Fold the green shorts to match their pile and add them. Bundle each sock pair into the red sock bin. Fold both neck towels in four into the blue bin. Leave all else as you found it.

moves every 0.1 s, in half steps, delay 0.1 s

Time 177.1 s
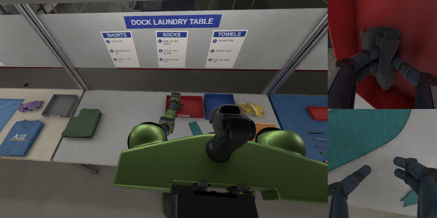C556 R577799348521597516578474557039t500471645i512527646m488528646e601740265 L519801458504584555494555417025t500526644i512484646m488482646e499717362

Lt500504501i500488500m500489500
Li500495500m500496500
Lt500499500m500501500
hold
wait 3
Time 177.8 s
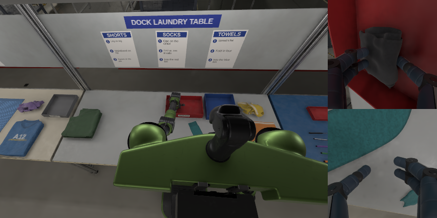C556 R577799348521597516578474557040t500471645i512528646m488528646e601740265 L519801458504584555494555417046t500532646i512469647m488469647e499717362

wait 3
R500498498500502500500 L500492496
R502498496498506502500 L499460484498498500500
R506494494498512502500 L498422470496496500500
R507494492496516504500 L501394458496490500500
R509492489496518504500 L505386454500482500500
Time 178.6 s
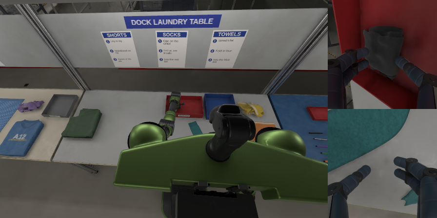C556 R578798347520597513581476553040t500471645i512528646m488528646e601739265 L518791455503584554496554416045t500532646i512469647m488469647e498722357

R507492492496518504500 L511412451500470500500
R509492491498518504500 L517444449498462500500
R509492491498518504500 L525472450494456500500
R509492491498518506500 L529484454492454501500
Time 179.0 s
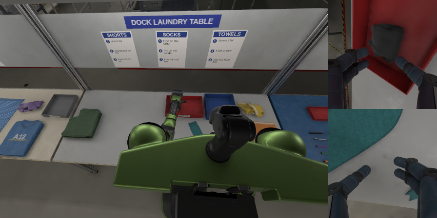C556 R579797346519598510587479545040t500471645i512528646m488528646e600739263 L521780447493585552512553416045t500532646i512469647m488469647e499727350

R509492491498518506500 L533490458490452499500
R507492492498518506500 L536492460490452497500
R507492492498520504500 L536494464490454495500
R507492492498520504500 L538494464490454495500
